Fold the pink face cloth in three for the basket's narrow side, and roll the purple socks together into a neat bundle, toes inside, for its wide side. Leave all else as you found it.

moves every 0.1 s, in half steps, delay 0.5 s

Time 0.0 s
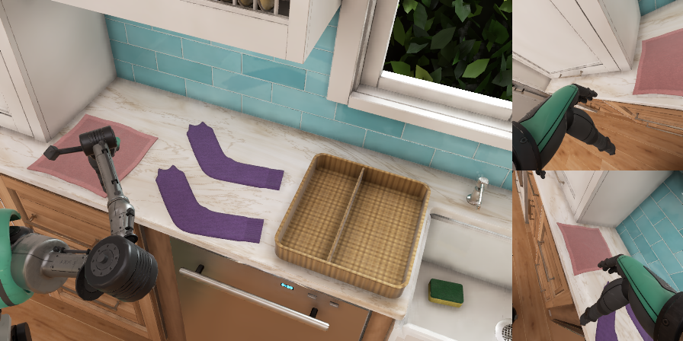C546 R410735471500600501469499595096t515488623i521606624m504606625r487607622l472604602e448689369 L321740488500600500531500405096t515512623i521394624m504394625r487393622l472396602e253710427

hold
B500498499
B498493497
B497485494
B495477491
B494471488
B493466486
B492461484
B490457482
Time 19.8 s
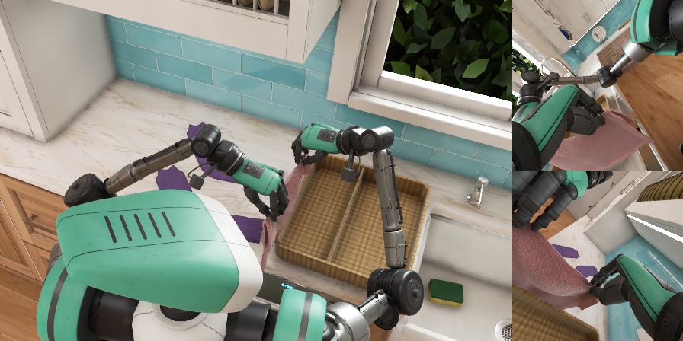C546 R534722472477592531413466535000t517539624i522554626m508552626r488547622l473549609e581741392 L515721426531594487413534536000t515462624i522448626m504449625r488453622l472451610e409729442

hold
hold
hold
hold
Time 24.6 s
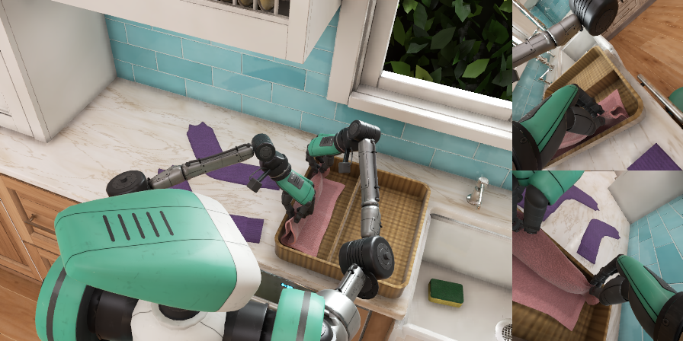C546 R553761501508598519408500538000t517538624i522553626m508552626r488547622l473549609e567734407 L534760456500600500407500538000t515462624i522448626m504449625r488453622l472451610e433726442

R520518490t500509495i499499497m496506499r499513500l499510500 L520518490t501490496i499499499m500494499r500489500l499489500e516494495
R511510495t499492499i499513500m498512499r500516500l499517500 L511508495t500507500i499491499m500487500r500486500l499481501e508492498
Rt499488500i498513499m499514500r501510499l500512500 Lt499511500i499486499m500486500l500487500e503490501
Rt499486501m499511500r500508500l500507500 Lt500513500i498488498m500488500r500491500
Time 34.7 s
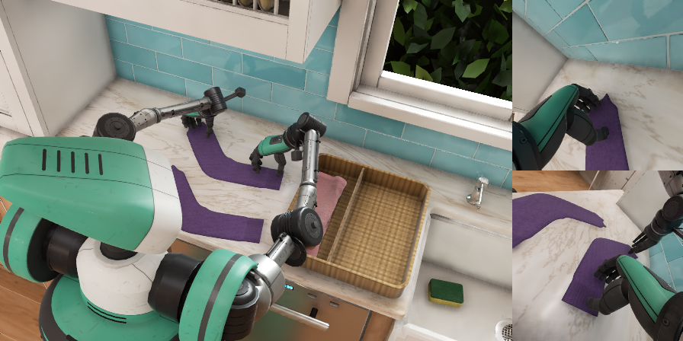C546 R516774511497600500403497525044t515517625i521576625m504577626r488577622l472578609e530736428 L464774557498600503560503420044t515483624i521424625m504424625r487424622l472421609e418712477

R500500500 L500500500
R503504501 L502502503
R503504501 L502506503
R500504500 L501506502
R500506500 L500506500
R499506498 L500506500
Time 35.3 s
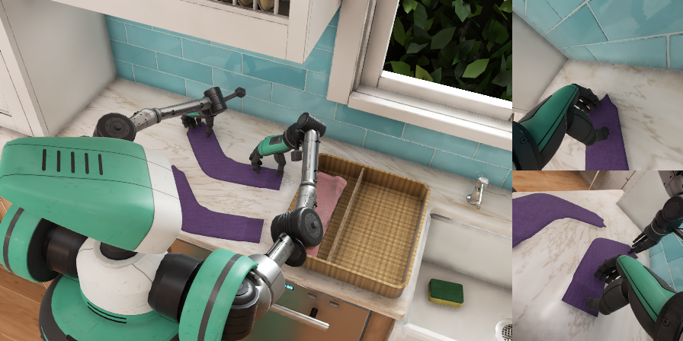C546 R515774511497600501403497525044t515517625i521576625m504577626r488577622l472578609e530736428 L464774557498600503560503420044t515483624i521424625m504424625r487424622l472421609e418712477

R499506498 L500506500
R500506500 L500506500
R500506500 L500506500
R500508500 L500508500t501500501
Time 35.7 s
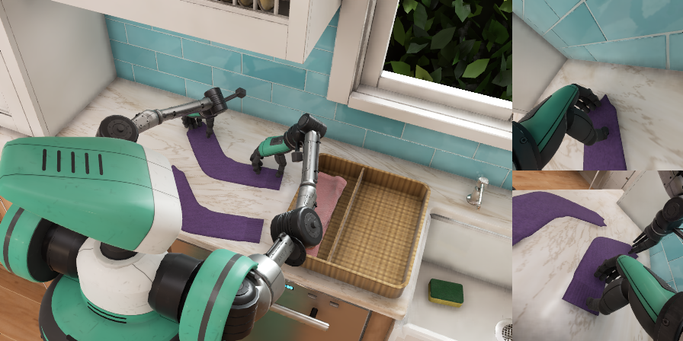C546 R516776512497600501403497525044t515517625i521576625m504577626r488577622l472578609e529736428 L464775558498600503560503420044t515483624i521424625m504424625r487424622l472421609e419713477

hold
hold
R498508501t501506500i500495500m500494500r500495500l500496500 L500508500t500495500i500504500m500504500r500506500l501505500
R497508502 L502508499
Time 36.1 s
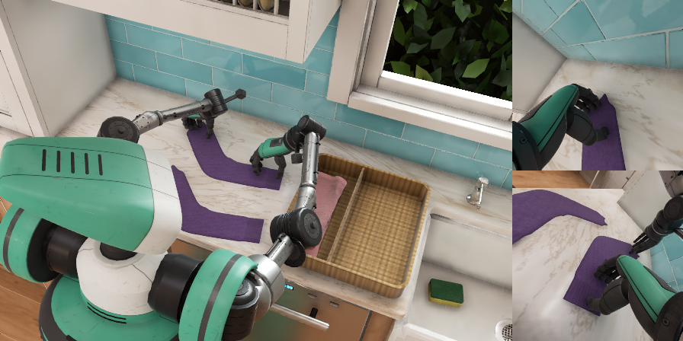C546 R516777511497600501403497525044t515517625i521576625m504577626r488577622l472578609e529737428 L464776558498600503560503420044t515483624i521424625m504424625r487424622l472421609e420714476

R495508503i500495500m500494500r500495500l500496500 L502508496m500504500r500506500
R495508503t501506500i500495500m500494500r500495500l500496500 L502506496t500496500i500504500m500504500r500506500l500504500
R493508504i500495500m500494500r500495500l500496500 L502506499t500496500m500504500r500506500l500504500
R492508502t500505500i500495500m500494500r500494500l500495500 L503508498i500504500m500504500r500506500l500504500
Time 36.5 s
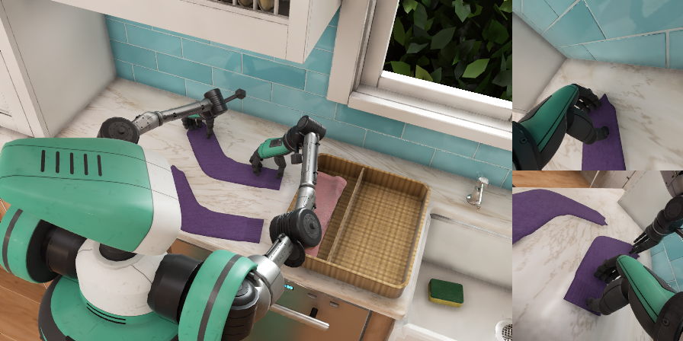C546 R516777511497600501403497525044t514517625i521576625m504576626r488577622l472578609e529737428 L464776558499600503560503420043t515482624i521424625m504424625r487424622l472421609e420714476

R494506501t500506500i500495500m500494500r500494500l500495500 L502508496t500496500i500504500m500504500r500506500l500505500
R495506503t500506500i500495500m500494500r500494500l500495500 L502508496t500496500m500504500r500506500l500505500
R493508504t501506500i500494500m500494500r500494500l500494500 L502506496t500497500i500504500m500504500r500506500l500505500
R493508504t500506500i500494500m500493500r500494500l500494500 L502506496t500496500i500504500m500504500r500506499l500505500
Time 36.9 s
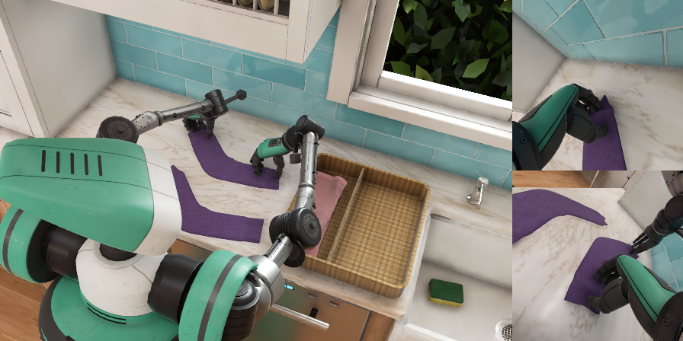C546 R515777512497600501403497525033t515522625i521570626m504568626r488570622l472573609e529737428 L465776557499600503560503420033t515478624i521429625m504429625r487432622l473427609e419714477

R494508501t500506500i500494500m500493500r500494500l500494500 L502508496m500504500r500506499l500505500
R494506501t500507500i500494500m500493499r500494500l500494500 L502508496t500497500i500504500m500504500r500506500l500505500
R495508503t501507500i500494500m500493499r500494500l500494500 L502508496t500497500i500504500m500504500r500505500l500505500
R493508504t501507499i500494499m500494499r500494500l500494500 L503508498t500497500i500504500m500504500r500505500l500506500
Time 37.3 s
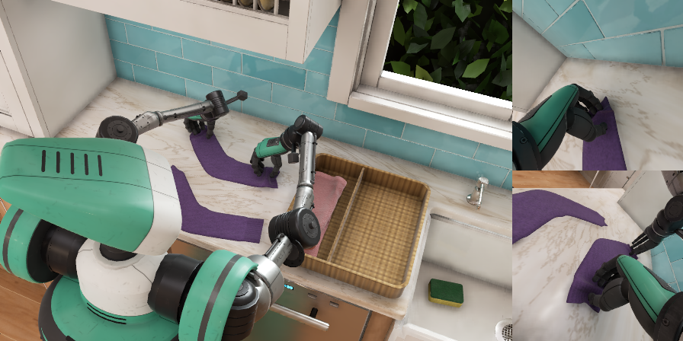C546 R514777512497600501403497525021t515527625i521563626m504561626r488563622l472567610e528737428 L465776556498600503560503420024t515473624i521434625m504434625r487440622l473433609e419714477

R495506503t500507499i500494499m500494499r500494500l501494500 L505506497i500504500m500504500r500506500l500506500
R495506503t500507499i500494499r500494499l501494500 L504508495t500497500i500504500m500504500r500504500l500506500
R497506502t500502499l501495500 Li500504500m500504500l500506500
R498508501t501511497 L502508499t500498501i500504500m500504500l500505500
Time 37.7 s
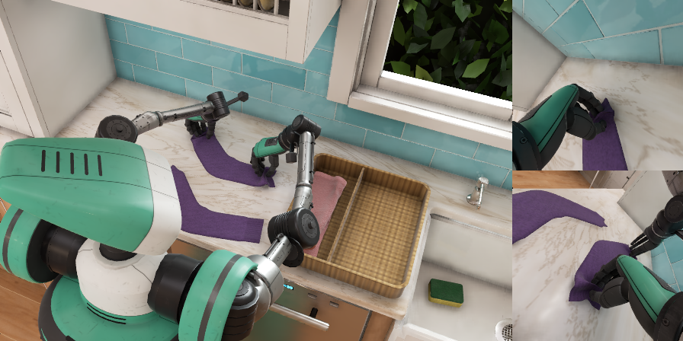C546 R512777512497600501403497525006t514533625i521556626m504553626r488555622l472559610e528737428 L466776555498600503560503420015t515469624i521438625m504439625r487447622l472439609e419713477

Rt503528489i499487494m501492496 L502508499t499497501i500504500m500504500
Rt506542478i498479489m502488493 Lt500496500i500505500m500504500
Rt507545473i497476487m502486492 Lt500495500i500505500m500505500
Ri496476487 Lt500494500i499506499m500505500
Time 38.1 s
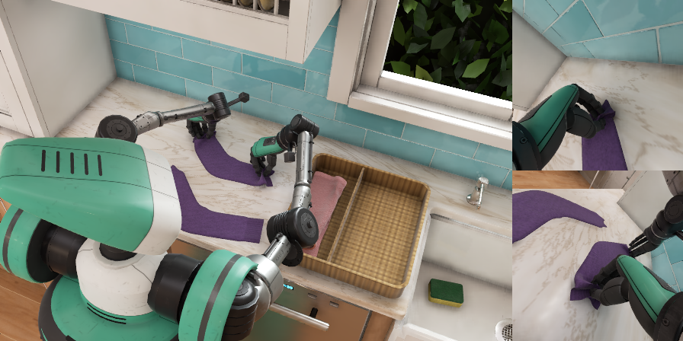C546 R511777513497600501403497525000t515536625i521551626m503549626r488548622l473551610e527737429 L467776554498600503560503420006t515465624i521443625m504444625r487453622l472447610e419713477

Lt500499499i499506498m500506499
Lt501479492i498513495m501506497
R501504502t506543474 L502508499t504463482i498522490m501511494
R501496502 L502502499t507453473i497527486m502513492
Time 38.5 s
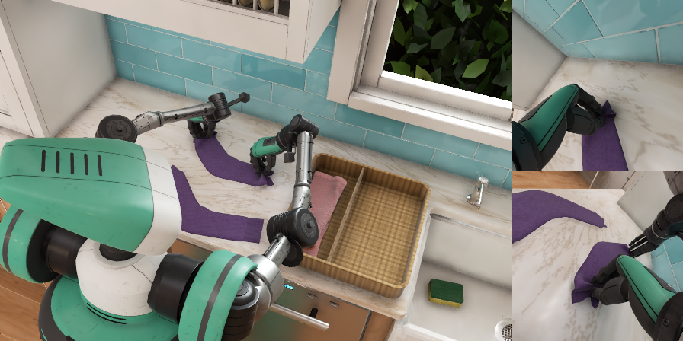C546 R511777512497600501403497525000t515539625i522551626m503548625r488547621l473549610e527737428 L467776554498600503560504420001t515463625i522447626m504447626r487453622l472451610e419713477

R498484501t506544474i497474487 L499488498t507454473
R495462496 L494466494
R488442488 L488444488t506455473
R480428479501498497500i497473486 L483428480497500499500i496529485
R475424471500498496500 L477420470496500498500m503512494
